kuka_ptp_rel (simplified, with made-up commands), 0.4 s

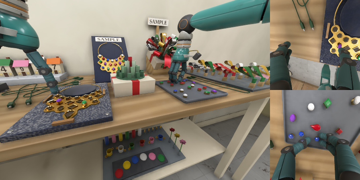R joints 85 67 -63 72 88 -87 -83, 587 -364 871, 0 0 -100, -29 96 0, 22, tips 0 -20 146, 12 19 146, -12 19 146. L joints 116 59 -94 104 -83 89 -21, 483 189 933, 0 26 -97, 2 -97 -26, 126, tips 0 75 146, 12 -74 147, -12 -74 147. Torso joints 436. Base. Head -16 23. Camera 193 -26 1009, 89 -26 -38, -28 -96 0

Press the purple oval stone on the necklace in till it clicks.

R: PTP_REL {A1 -0.02, A2 -0.03, A3 0.01, A4 -0.08, A5 -0.02, A6 0.02, A7 -0.06}
R: GRIP(12.5)
R: SET_thumb({thumb_x 0.0, thumb_y 5.2, thumb_z -0.1})
R: SET_index({index_x 0.0, index_y -4.1, index_z 0.1})
R: SET_middle({middle_x 0.0, middle_y -5.1, middle_z 0.1})
L: PTP_REL {A1 -0.56, A2 -0.30, A3 -0.20, A4 -0.19, A5 -0.53, A6 -0.48, A7 0.09}
